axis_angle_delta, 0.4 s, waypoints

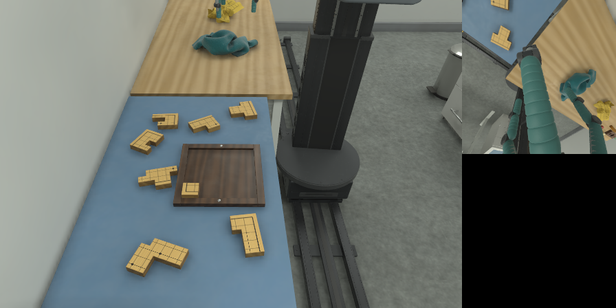R 211 -436 291, 0 0 -100, 0 -100 0, 128. Base. Camera 1366 -329 694, -74 -7 -67, -10 100 1

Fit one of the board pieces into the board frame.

position: 0.1 0.0 0.0; rotation: -0.32 0.93 -0.16 0.1
base: 8.1 0.8 -9.8
